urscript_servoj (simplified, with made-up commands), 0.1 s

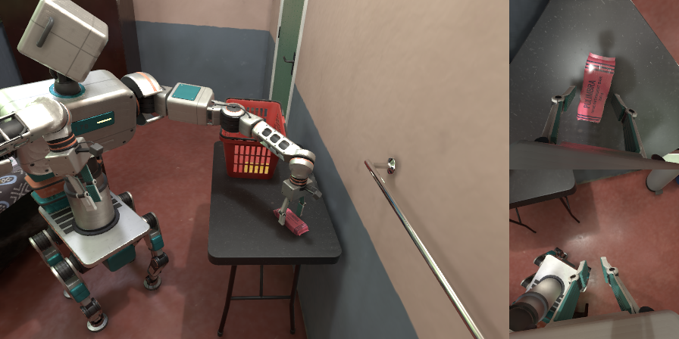R joints 123 36 -80 130 -111 112 15, 425 -121 263, 18 10 -98, 69 -72 6, 30. L joints 100 33 -98 38 -115 99 -39, 754 461 36, 0 1 -100, -23 -97 -1, 80. Torso joints 185. Camera 1175 -363 896, -49 65 -58, 75 65 9
right: servoj([2.1491, 0.6369, -1.3876, 2.2680, -1.9286, 1.9485, 0.2602])
right: rq_move(202)
left: servoj([1.7531, 0.5703, -1.7119, 0.6668, -2.0010, 1.7327, -0.6742])
left: rq_move(113)
set_torso([0.185])

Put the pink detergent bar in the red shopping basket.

right: servoj([2.1488, 0.6379, -1.3875, 2.2688, -1.9285, 1.9483, 0.2601])
left: servoj([1.7344, 0.5681, -1.7038, 0.6620, -1.9974, 1.7074, -0.6664])
